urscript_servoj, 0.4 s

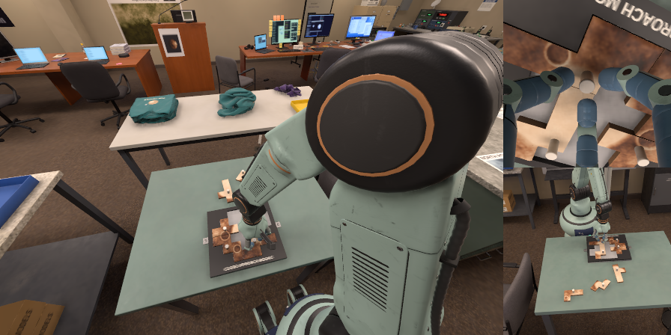R joints -16 10 138 -7 27 -52, 273 82 44, -6 -3 -100, 27 96 -4, 24, tips 0 -21 147, 17 10 146, -17 10 147. Torso joints 253. Base. Camera 50 180 663, 65 -26 -71, -37 -93 0
servoj([-0.2818, 0.1831, 2.4044, -0.1206, 0.4669, -0.9117])
rq_move(212)
set_thumb([0.000, -0.021, 0.147])
set_index([0.017, 0.010, 0.146])
set_middle([-0.017, 0.010, 0.147])
set_torso([0.253])
set_base([0.000, 0.000, 0.0000])

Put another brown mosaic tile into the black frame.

servoj([-0.2163, 0.1566, 2.2461, -0.0763, 0.6412, -1.0625])
rq_move(194)
set_thumb([0.000, -0.025, 0.147])
set_index([0.022, 0.012, 0.146])
set_middle([-0.022, 0.012, 0.147])
